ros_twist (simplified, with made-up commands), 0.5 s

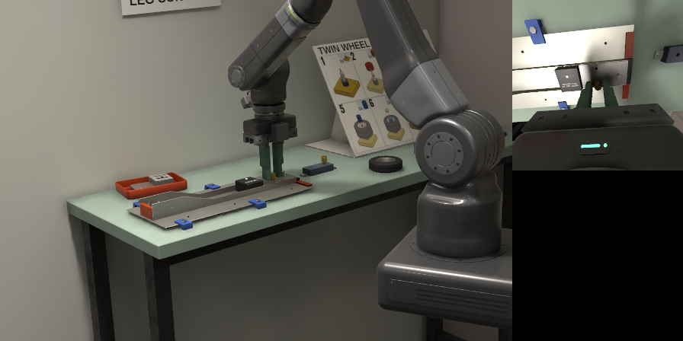R 507 -165 41, -1 0 -100, -43 -90 0, 19. Camera -296 1410 535, 45 -85 -27, -89 -46 -5

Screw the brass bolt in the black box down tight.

twist: {linear: {x: -0.001, y: -0.001, z: -0.001}, angular: {x: 0.00, y: 0.00, z: 0.03}}
gripper: {position: 0.000}
